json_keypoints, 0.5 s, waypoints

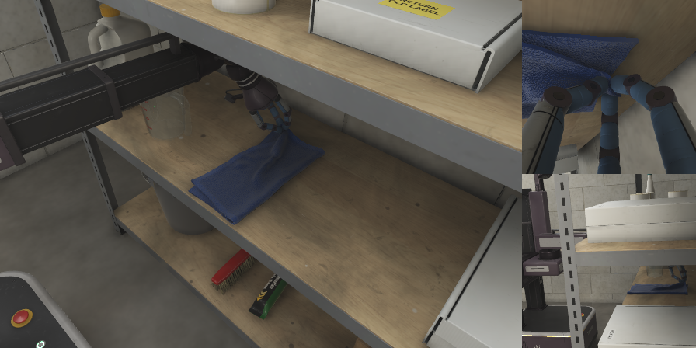R 894 -172 571, 38 -32 -87, 90 -10 43, 5, tips 0 -9 148, 10 5 148, -9 6 147. Camera 223 -709 1176, 55 50 -67, 67 -74 1
{"arm": {"points": [848.5, -133.8, 675.5, 883.5, -170.8, 566.1, 905.4, -173.4, 576.8], "thumb": [0.0, -9.3, 148.2], "index": [9.7, 5.0, 148.1], "middle": [-8.8, 6.0, 147.2]}}

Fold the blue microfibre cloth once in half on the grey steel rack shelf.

{"arm": {"points": [879.9, -131.3, 666.1, 892.8, -159.3, 549.5, 915.9, -162.8, 555.4], "thumb": [0.0, 7.0, 139.2], "index": [-11.3, -6.6, 134.3], "middle": [8.6, -5.5, 134.8]}}
